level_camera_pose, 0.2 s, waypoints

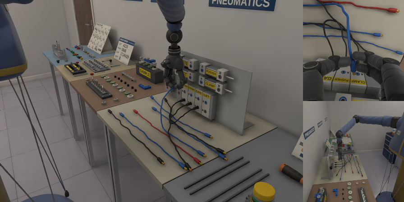R 107 479 1152, 2 100 3, -60 -1 80, 5, tips 0 -17 159, 15 6 161, -15 16 161. Base. Camera 639, -1 43 90, 100 3 0
R527620538502600503440499580005t500500500i500500500m500500500 B500500500

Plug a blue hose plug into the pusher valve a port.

R532626537503600502451500587000t500507496i500494496m500493496
